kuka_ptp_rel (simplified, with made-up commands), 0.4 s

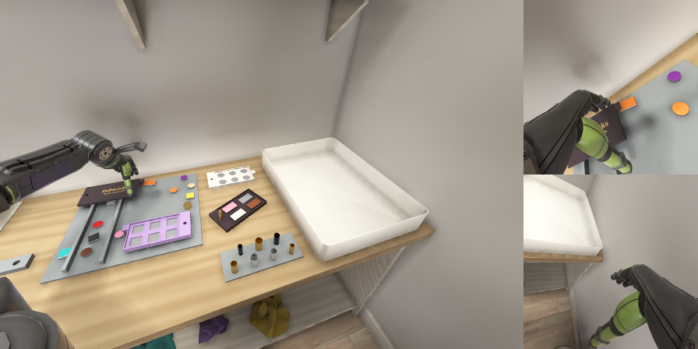R joints 88 82 -60 133 -100 87 -130, 378 -302 243, 0 0 -100, 100 0 0, 96, tips 15 -12 123, 21 106 124, 4 106 125, -13 107 122, -28 104 102. L joints 80 86 -87 76 67 -54 42, 448 664 81, -1 0 -100, -74 -68 1, 96, tips 15 12 123, 21 -105 124, 4 -106 125, -13 -107 122, -28 -104 102. Torso joints 343. Base. Camera 100 35 545, 73 31 -61, 39 -92 0

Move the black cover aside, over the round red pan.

L: PTP_REL {A1 -3.36, A2 -2.34, A3 1.21, A4 -20.19, A5 16.84, A6 6.88, A7 -25.06}
